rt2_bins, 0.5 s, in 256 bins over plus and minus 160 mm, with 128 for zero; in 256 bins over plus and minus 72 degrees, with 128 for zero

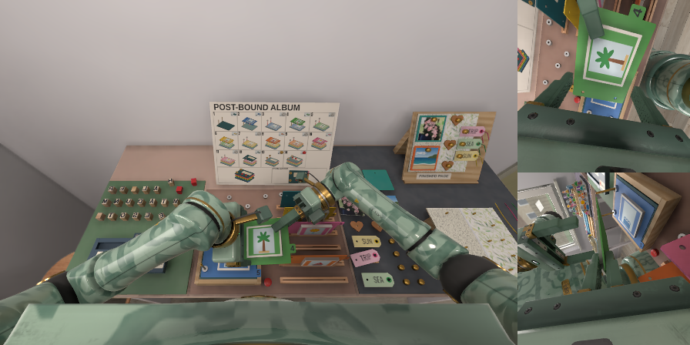R 310 -49 950, -47 81 -34, 17 -29 -94, 9. L 276 32 965, 17 -29 -94, -98 -3 -17, 94. Base. Head 0 54. Camera 107 0 1473, 58 0 -81, 0 -100 0

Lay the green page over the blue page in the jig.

0 128 128 128 128 128 128 255 130 122 112 127 128 128 37 128 128 128 128 128
